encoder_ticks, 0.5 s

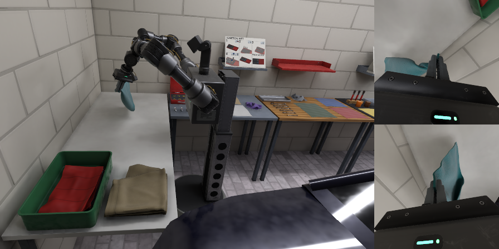R joints 145 53 -131 85 -74 27 29, 568 -479 1176, 37 14 -92, -93 0 -37, 3. L joints 133 11 -107 97 -70 17 117, 569 64 1176, 41 -7 -91, 80 50 32, 4. Torso joints 706. Base. Camera 346 1347 1626, -14 -87 -46, -99 12 7
3695,2654,553,3020,1211,2354,2379,3,3561,2172,833,3146,1247,2243,3376,4,706,0,0,2048

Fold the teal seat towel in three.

3696,2655,554,3021,1211,2352,2380,0,3561,2172,833,3148,1246,2241,3377,3,706,0,0,2048
